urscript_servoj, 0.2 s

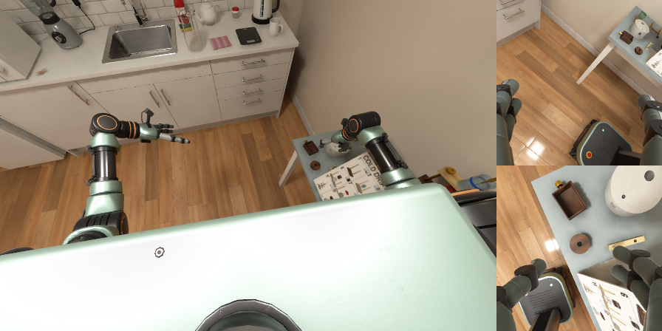R joints -2 41 95 37 -81 108, 460 -466 218, 20 -6 -98, -26 -97 0, 74, tips 0 -46 146, 12 45 147, -12 45 147. L joints 19 22 83 66 -86 46, 574 216 314, 26 -70 -67, -75 -58 31, 126, tips 0 75 145, 12 -74 147, -12 -74 147. Torso joints 931. Base. Camera 114 -11 890, 42 -7 -90, -16 -99 0
servoj([-0.0264, 0.7233, 1.6552, 0.6522, -1.4081, 1.8935]) # right
rq_move(106) # right
set_thumb([0.000, -0.046, 0.146]) # right
set_index([0.012, 0.045, 0.147]) # right
set_middle([-0.012, 0.045, 0.147]) # right
servoj([0.3386, 0.3753, 1.4487, 1.1530, -1.4951, 0.8029]) # left
rq_move(0) # left
set_thumb([0.000, 0.075, 0.145]) # left
set_index([0.012, -0.074, 0.147]) # left
set_middle([-0.012, -0.074, 0.147]) # left
set_torso([0.931])
set_base([0.000, 0.000, 0.0000])

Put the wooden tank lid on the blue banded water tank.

servoj([-0.0503, 0.6184, 1.5628, 0.5646, -1.2945, 1.8104]) # right
rq_move(105) # right
set_thumb([0.000, -0.047, 0.146]) # right
servoj([0.3398, 0.3750, 1.4463, 1.1531, -1.4949, 0.8017]) # left
set_base([0.000, 0.000, 0.0003])
